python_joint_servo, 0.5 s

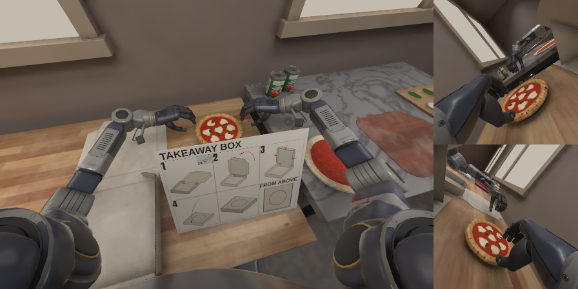R joints 43 63 -69 57 122 -72 -80, 580 -136 104, 9 49 -87, 16 85 50, 41, tips 15 19 124, 21 75 125, 4 75 125, -12 76 122, -27 78 109. L joints 51 50 -67 71 118 -63 -79, 558 121 98, 21 -61 -77, -25 73 -64, 41, tips 15 -19 124, 21 -75 125, 4 -75 125, -12 -76 122, -28 -78 109. Torso joints 530. Base. Head 0 54. Camera 107 0 581, 59 0 -81, 0 -100 0
right.servo_j([0.742, 1.106, -1.205, 1.003, 2.126, -1.264, -1.404])
right.gripper.move(0.041)
right.move_thumb(0.015, 0.019, 0.124)
right.move_index(0.021, 0.075, 0.125)
right.move_middle(0.004, 0.075, 0.125)
right.move_ring(-0.012, 0.076, 0.122)
right.move_little(-0.027, 0.078, 0.109)
left.servo_j([0.895, 0.873, -1.172, 1.236, 2.064, -1.108, -1.379])
left.gripper.move(0.041)
left.move_thumb(0.015, -0.019, 0.124)
left.move_index(0.021, -0.075, 0.125)
left.move_middle(0.004, -0.075, 0.125)
left.move_ring(-0.012, -0.076, 0.122)
left.move_little(-0.028, -0.078, 0.109)
torso.move(0.530)
base.move(0.000, 0.000, 0.000)
head.move(0.001, 0.941)

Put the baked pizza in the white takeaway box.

right.servo_j([0.717, 1.082, -1.204, 0.963, 2.110, -1.265, -1.444])
right.gripper.move(0.042)
right.move_middle(0.004, 0.074, 0.125)
left.servo_j([0.868, 0.842, -1.163, 1.192, 2.063, -1.108, -1.426])
left.move_index(0.021, -0.074, 0.125)
left.move_middle(0.004, -0.074, 0.125)
left.move_little(-0.027, -0.078, 0.109)
